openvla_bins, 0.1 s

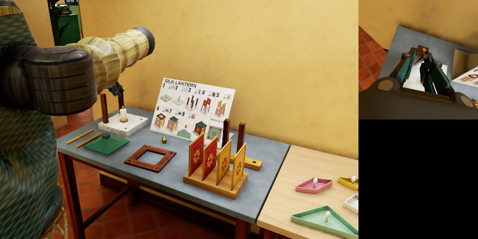R -349 -158 1669, 30 51 80, 87 20 -45, 21. Base. Camera 718, 0 -91 -41

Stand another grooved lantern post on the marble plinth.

128 128 128 128 128 128 110 128 128 128
